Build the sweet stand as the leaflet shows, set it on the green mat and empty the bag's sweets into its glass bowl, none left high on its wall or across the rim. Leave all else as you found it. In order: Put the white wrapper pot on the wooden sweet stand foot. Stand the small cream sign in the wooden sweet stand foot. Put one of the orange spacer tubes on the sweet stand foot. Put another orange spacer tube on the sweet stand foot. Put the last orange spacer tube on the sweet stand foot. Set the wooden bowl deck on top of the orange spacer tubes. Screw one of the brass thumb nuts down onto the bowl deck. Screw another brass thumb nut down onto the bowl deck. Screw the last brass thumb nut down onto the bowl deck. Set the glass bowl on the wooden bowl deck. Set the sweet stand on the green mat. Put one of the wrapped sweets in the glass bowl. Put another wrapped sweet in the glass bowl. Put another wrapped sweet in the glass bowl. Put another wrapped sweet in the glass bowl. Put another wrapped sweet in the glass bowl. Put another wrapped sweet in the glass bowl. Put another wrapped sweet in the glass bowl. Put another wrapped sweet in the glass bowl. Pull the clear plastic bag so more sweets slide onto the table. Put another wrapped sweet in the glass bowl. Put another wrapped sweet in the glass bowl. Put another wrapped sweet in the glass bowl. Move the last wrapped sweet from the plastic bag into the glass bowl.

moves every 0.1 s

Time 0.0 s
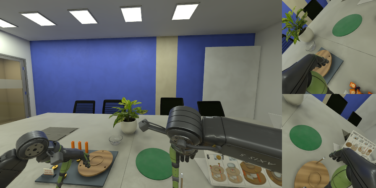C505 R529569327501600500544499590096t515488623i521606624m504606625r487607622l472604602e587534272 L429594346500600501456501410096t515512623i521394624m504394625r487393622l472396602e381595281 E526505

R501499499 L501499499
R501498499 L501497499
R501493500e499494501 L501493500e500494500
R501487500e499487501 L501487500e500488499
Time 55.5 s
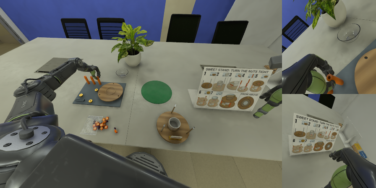C550 R608574299500600500576500565096t515488623i521606624m504606625r487607622l472604602e631543220 L404633409500600500478500402012t515468624i524442625m506440626r490460563l479461557e395574311 E520550

L501473498
L504471497500502500500t501488497r500500497
L515469492500506500500r500500497l500500498
L528466486500509500500t501487496l500500498
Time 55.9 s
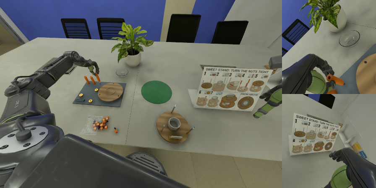C550 R608574299500600500576500565096t515488623i521606624m504606625r487607622l472604602e631543220 L406621407500600501474501403012t515468624i524442625m507441625r490460560l479460554e392570309 E520550

L542468478500512500500m499507497r500499497l500500498
L551473472500515500500t502485495i498507497m499508496l500499498e490489492
L556479470499516500500t502483495i498508497m499509496e494490495
L558483470499517499500r499499499e499495500
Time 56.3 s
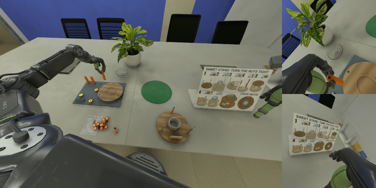C550 R608574299500600500576500565096t515488623i521606624m504606625r487607622l472604602e631543220 L426610397499600501455500410012t516468624i523442625m506441625r491459557l479459552e388565306 E520550

L559487470500518499500t501484495l500499499
L560490469500519499500r499499499
L559491469499519499500
L559491469499519499500
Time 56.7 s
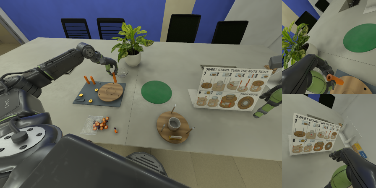C550 R608574299500600500576500565096t515488623i521606624m504606625r487607622l472604602e631543220 L452606385500600500433500426011t516468624i523442625m506441625r490458556l478458551e390566308 E520550

L559492469500519500500
L558493469500520500500
L558494469500520499500
L559494469500520499500e527506521
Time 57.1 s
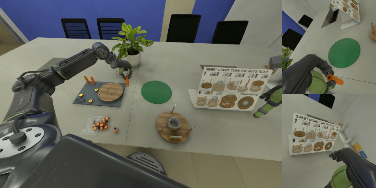C550 R608574299500600500576500565096t515488623i521606624m504606625r487607622l472604602e630543220 L477604372500600501414500449011t516468624i523442625m506441625r490458556l478458551e398570315 E520550

L558495469500519500500
L559495469499519500500
L558496469499519499500
L559496468500519499500
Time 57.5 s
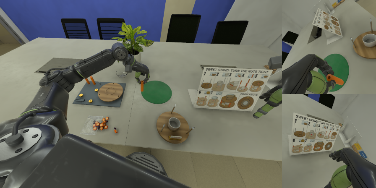C550 R608575299500600500576500565096t515488623i521606624m504606625r487607622l472604602e630543220 L503602359500600500403500475011t516468624i523442625m506441625r490458556l478458551e413573325 E520550

L558495469500518499500t500484494r500499500
L557495470500517500500e550499517
L557495469500516500500
L557494469500515499500
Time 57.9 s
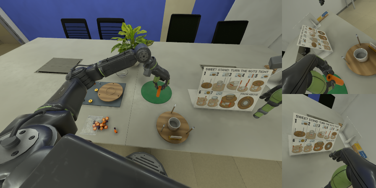C550 R608575299500600500576500565096t515488623i521606624m504606625r487607622l472604602e630543220 L528601346499600500400499501011t516468624i523442625m506441625r490457556l478458551e435573332 E520550

L552493472500514499500
L544492476500512499500
L533490481500508499500
L522489486500506499500
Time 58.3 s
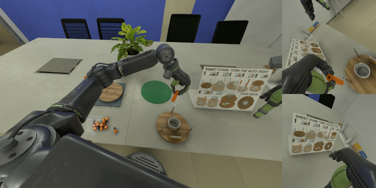C550 R608575299500600500576500565096t515488623i521606624m504606625r487607622l472604602e630543220 L548598336499600500402499519011t516468624i523442625m506441625r490457556l478458551e454572334 E520550

L510491493
Lt499484495
L499499500
hold
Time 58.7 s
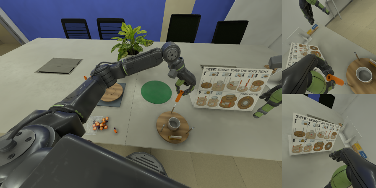C550 R608574299500600500576500565096t515488623i521606624m504606625r487607622l472604602e630543220 L551596334500600500402500521011t515468624i523442625m506441625r490457556l478458551e457571333 E520550

L499501499
L499507499500500499500
L498515500500500498500
L498518500500500498500
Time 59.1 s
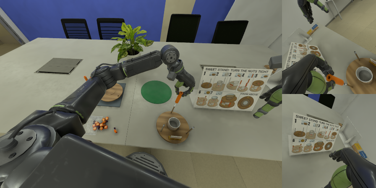C550 R608575299500600500576500565096t515488623i521606624m504606625r487607622l472604602e630543220 L551600335501600500402501521011t514468624i523442625m506441625r490457556l478458551e456573333 E520550

L498515500
L498508499
L499502499
hold
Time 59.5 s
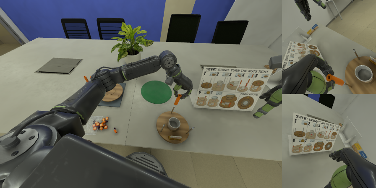C550 R608575299500600500576500565096t515488623i521606624m504606625r487607622l472604602e630543220 L551604335502600500402502521011t514468624i523442625m506441625r490457556l478458551e456576332 E520550

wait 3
L498499500t502484495
L497499500
L497499500
hold
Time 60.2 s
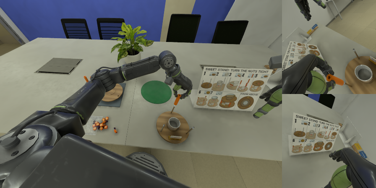C550 R608575299500600500576500565096t515488623i521606624m504606625r487607622l472604602e630543220 L551604335502600500402502521011t515468624i523442625m506441625r490457556l478458551e455576332 E520550

hold
hold
L499501499
L500503498
L500504498
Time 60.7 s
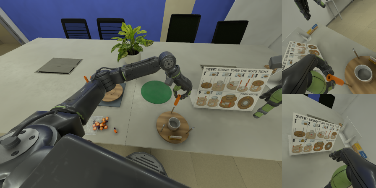C550 R608575299500600500576500565096t515488623i521606624m504606625r487607622l472604602e630543220 L551605335502600500402502521011t515468624i523442625m506441625r490457556l478458551e455577332 E520550

L499503499
L499503499
L498503499
L498504499
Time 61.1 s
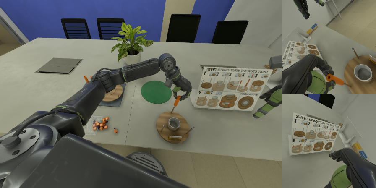C550 R608575299500600500576500565096t515488623i521606624m504606625r487607622l472604602e630543220 L551607334502600500402502521011t515468624i523442625m506441625r490457556l478458551e455578332 E520550

L499504500
L499504500
L499503499e499500500
Le499498501
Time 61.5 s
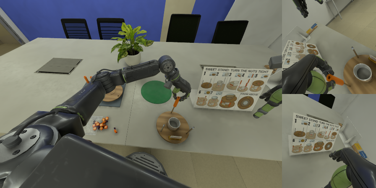C550 R608575299500600500576500565096t515488623i521606624m504606625r487607622l472604602e630543220 L551609334502600500402502521011t515468624i523442625m506441625r490457556l478458551e455578332 E520550

hold
hold
hold
L499508500
L499518499
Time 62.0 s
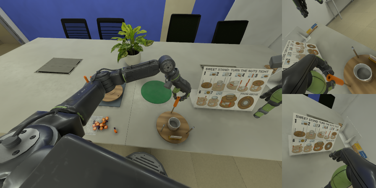C550 R608574299500600500576500565096t515488623i521606624m504606625r487607622l472604602e630543220 L551609335502600500402502521011t515468624i523442625m506441625r490457556l478458551e455578332 E520550

L498526499
L497535499
L498536500
L499535500
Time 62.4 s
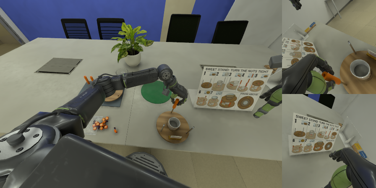C550 R608574299500600500576500565096t515488623i521606624m504606625r487607622l472604602e630543220 L551622335502600500402502522011t515468624i523442625m506441625r490457556l478458551e454585330 E520550

L498526500
L498520499
L498515499
L498510499
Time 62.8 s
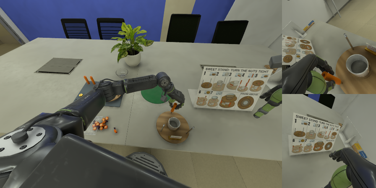C550 R608574299500600500576500565096t515488623i521606624m504606625r487607622l472604602e630543220 L551631335502600500402502522011t515468624i523442625m506441625r490457556l478458551e454589327 E520550

L498505500
hold
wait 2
Lt501492498i499504499m500505498
Lt500501500i500501500m500501500
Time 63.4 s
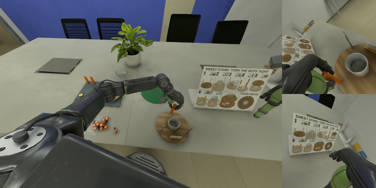C550 R608574299500600500576500565096t515488623i521606624m504606625r487607622l472604602e630543220 L551634335502600500402502522012t515468624i524442626m506441625r490457556l478458551e454590327 E520550

Lt500502500i500498500m500498500
L499499499t500504500i500496500m500496500
Lt500510500i501487499m500488499r500501502l500501501
Li500485499m500486499r500503503l500502505
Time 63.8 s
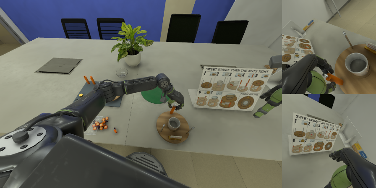C550 R608574299500600500576500565096t515488623i521606624m504606625r487607622l472604602e630543220 L551634335502600500402502522027t515475624i524434625m506433625r490458557l478459551e454590327 E520550

Lt500506500i500490500m500491500r500502506l500501504
Li499497500m501498500r500501504l501502504
Ll501501504
Li500501500r500500502l501501504
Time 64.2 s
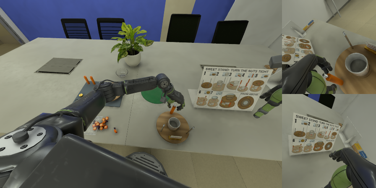C550 R608574299500600500576500565096t515488623i521606624m504606625r487607622l472604602e630543220 L551634335502600500402502522036t515479624i523427625m506428625r490460562l479461557e454590327 E520550

L499493500r500500502l500499503
L499484500r500500502l500500502
L498477500r500500502
L498474499r500500502
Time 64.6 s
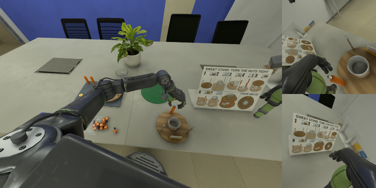C550 R608574299500600500576500565096t515488623i521606624m504606625r487607622l472604602e630543220 L551627335502600500402502522036t515479624i524427625m507428625r490460564l478461559e454588328 E520550

L494474502500498500500r500500502e495486506
L486476506500495500500e487486506
L472479513500491500500
L456484520500487500500
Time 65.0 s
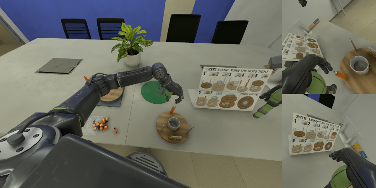C550 R608575299499600500576500565096t515488623i521606624m504606625r487607622l472604602e630543220 L542618339502600500401502512036t515479624i524427625m507428625r490460566l478461560e447583330 E520550

L444487525500483500500
L440491527500481500500
L439493528499479501500
L439495528499478501500
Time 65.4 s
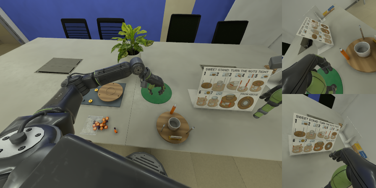C550 R608574299500600500576500565096t515488623i521606624m504606625r487607622l472604602e630543220 L517614350502600500402502482036t515479624i524427625m507428625r490460566l478461560e424581327 E520550

L440496528500478501500e451488483
L439497529500477501500e452486480
L439498528500476501500
L439499528500475501500
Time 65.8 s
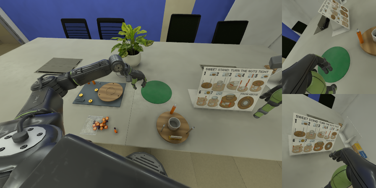C550 R608574299500600500576500565096t515488623i521606624m504606625r487607622l472604602e630543220 L494613361502600501412502453036t515479624i524427625m507428625r490460566l478461560e404575319 E520550

L439499528500475501500
L439500528500475500500
L439501528500475500500
L440501528500475501500
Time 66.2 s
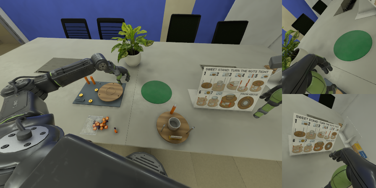C550 R608574299500600500576500565096t515488623i521606624m504606625r487607622l472604602e631543220 L465614375501600501439502421036t515479624i524427625m507428625r490460566l478461560e391570309 E520550

L440501528500475501500
L439502528499475501500
L440502528500476501500e491491491
L440503528500476501500e494492494
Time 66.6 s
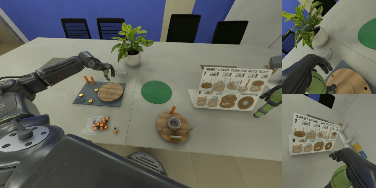C550 R608574299500600500576500565096t515488623i521606624m504606625r487607622l472604602e631543220 L442614385500600501467501405036t515479624i524427625m507428625r490460566l478461560e386566303 E520550

L441504528500477501500
L440505528500477501500
L440506528500478500500
L441507527500479500500
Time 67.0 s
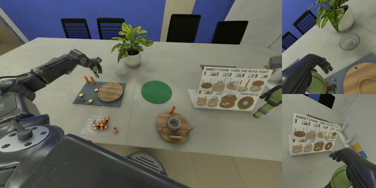C550 R608574299500600500576500565096t515488623i521606624m504606625r487607622l472604602e631543220 L416617398501600500501500400036t515479624i524427625m507428625r490460566l478461560e386566303 E520550

L444508525500481501500
L450509523501484501500
L460511519501488501500
L472513513500491501500
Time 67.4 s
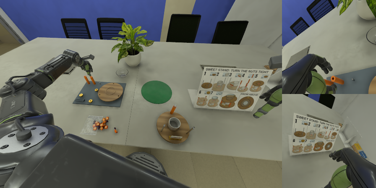C550 R608574299500600500576500565096t515488623i521606624m504606625r487607622l472604602e631543220 L392622408501600500527500404036t515479624i524427625m507428625r490460566l478461560e391569308 E520550

L484510507500494501500
L494504503
hold
hold
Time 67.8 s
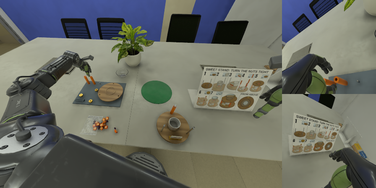C550 R608574299500600500576500565096t515488623i521606624m504606625r487607622l472604602e631543220 L389624410500600500530500405036t515479624i524427625m507428625r490460566l478461560e394571311 E520550

hold
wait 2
L502498498
L503498498
hold
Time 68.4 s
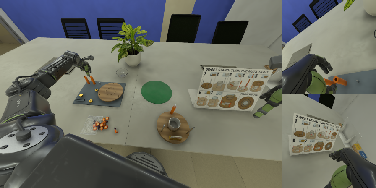C550 R608574299500600500576500565096t515488623i521606624m504606625r487607622l472604602e631543220 L390624410500600500530500405036t515479624i524427625m507428625r490460566l478461560e393571310 E520550

hold
hold
L500510499t501498500i500501500
L500522499t501493499i500503499m500503499r500500499l501499499
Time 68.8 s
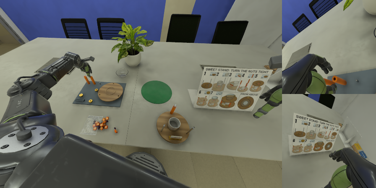C550 R608574299500600500576500565096t515488623i521606624m504606625r487607622l472604602e631543220 L390626410500600500530500405036t515478624i524428625m507428625r490460566l478461560e394572311 E520550

L500524499t501498500i500501500m500501500r500501500l501500500
L500518499t501492499i500504500m500504500r500500498l500500499
L501509499t500499500i500500501m500500501r500500501l500500501
L501502499t500493499i499504500m500503500r500499498l500500498
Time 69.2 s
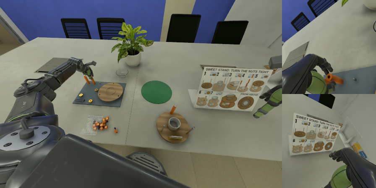C550 R608574299500600500576500565096t515488623i521606624m504606625r487607622l472604602e631543220 L390634410500600500530500405026t516472623i524430625m507431625r490460565l479461559e396575311 E520550

Lt499505501i500499500m500499500r500500501l500500501
hold
hold
hold
R500500500
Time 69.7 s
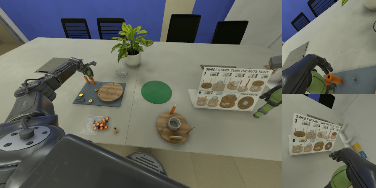C550 R608574299500600500576500565096t515488623i521606624m504606625r487607622l472604602e631543220 L390634410500600500530500405031t515476624i524430625m507430625r490460566l478461560e396575311 E520550

R500500500500499500500
R499501501500498501500
R499502501500498501500e501506502
R498502502501498501500e501509504
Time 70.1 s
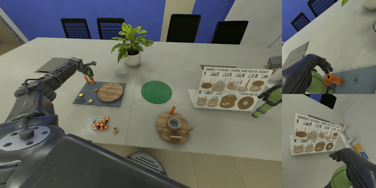C550 R608575300499600500575501566096t515488623i521606624m504606625r487607622l472604602e631544220 L390634410500600500530500405032t515476624i524430625m507430625r490460566l478461560e396575311 E520550

R498503503501497501500e501509503
R498503503501496501500e501510502
R498504503501496501500
R498504503501497501500e501511503
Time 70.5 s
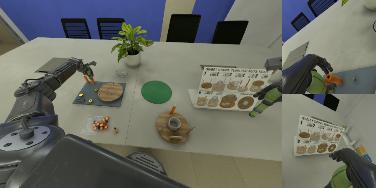C550 R607577302498600501571501570096t515488623i521606624m504606625r487607622l472604602e631548221 L390634410500600500530500405032t515476624i524430625m507430625r490460566l478461560e396575311 E520550

R499504503501497502500e501514504 Le500497500
R499506503500496502500e501516504
R500506503501496502500e500515502 L500498499e501500501
R501507502501497502500e500517500 Le500499500
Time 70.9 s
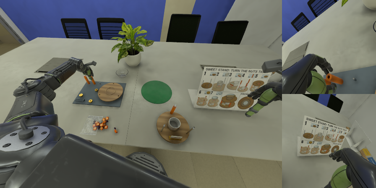C550 R606579304495600502567502574096t515488623i521606624m504606625r487607622l472604602e631554223 L390634410500600500530500405032t515476624i524430625m507430625r490460566l478461560e395575311 E520550

R502507502502497502500e499516499
R503508501502497502500e499519498
R504507500502498502500e499518496
R506508499501499502500e498519498
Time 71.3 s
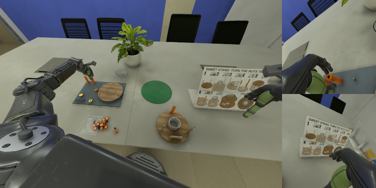C550 R607583305492600504564503576096t515488623i521606624m504606625r487607622l472604602e631562221 L390634410500600500530500405032t515476624i524430625m507430625r490460566l478461560e395574311 E520550

R508508498501499502500e498519495
R510510496501499502500e497519492
R511510495501500502500e497518490
R513510494501501501500e497516489
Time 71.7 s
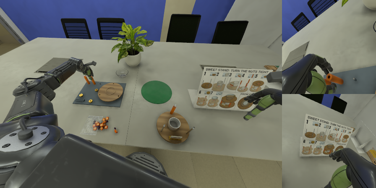C550 R611587304488599505564504577096t515488623i521606624m504606625r487607622l472604602e630570218 L390634410500600500530500405032t515476624i524430625m507430625r490460566l478461560e395574311 E520550

R515510492501501500500e496518488
R516510490501502500500e495517487
R517510488500503500500e495515486
R518510487500503500500e495513485
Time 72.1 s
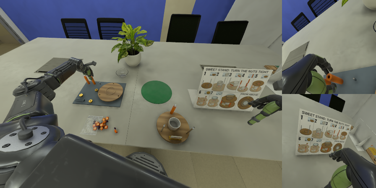C550 R617592301488599506566503575096t515488623i521606624m504606625r487607622l472604602e628577212 L390634410500600500530500405032t515476624i524430625m507430625r490460566l478461560e395574311 E520550

R519510486500503499500e494512486
R519509485499503498500e495510485
R519508483499503498500e494509485
R519508482499503498500e494507484
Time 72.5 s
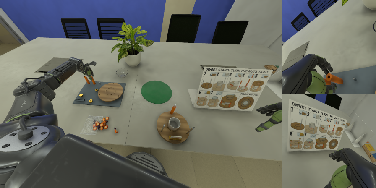C550 R625595296490599506568502573096t515488623i521606624m504606625r487607622l472604602e626581205 L390634410500600500530500405032t515476624i524430625m507430625r490460566l478461560e395574311 E520550

R518507482498503498500e495505485
R518506482498504497500e495503486
R517505483498503497500e496501486
R516504483498503497500e496500486 L500499499
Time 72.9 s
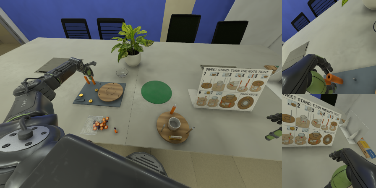C550 R633599288494600504572502569096t515488623i521606624m504606625r487607622l472604602e623583199 L390634410500600500530500405032t515476624i524430625m507430625r490460566l478461560e395574312 E520550

R515503484498503497500e496501488
R513502485498503497500e497499489
R511502486498502498500e497499490
R510500488498502498500e498499492
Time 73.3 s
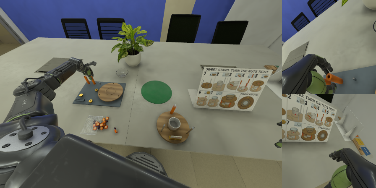C550 R639600282497600502575501566096t515488623i521606624m504606625r487607622l472604602e622583194 L390634410500600500530500405032t515476624i524430625m507430625r490460566l478461560e395574312 E520550

R508500490e498499493
R506500492499501499500e498500494
R504500494499501499500e499499496
R503500496e500498497
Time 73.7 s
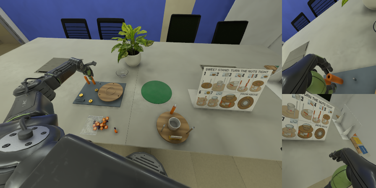C550 R642601278499600500576500565096t515488623i521606624m504606625r487607622l472604602e621583192 L390634410500600500530500405032t515476624i524430625m507430625r490460566l478461560e395574312 E520550

hold
hold
hold
R500499498
Lt500496500i500503500m500503500
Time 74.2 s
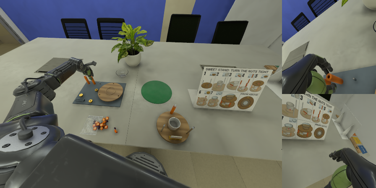C550 R643601278500600500577500564096t515488623i521606624m504606625r487607622l472604602e621583191 L390634410500600500530500405031t515476624i524430625m507430625r490460566l478461560e395574312 E520550

Lt500495500i500504500m500504500
Lt500495500i500504500m500504500
Lt500496500i500504500m500504500
Lt500496500i500504500m500504500
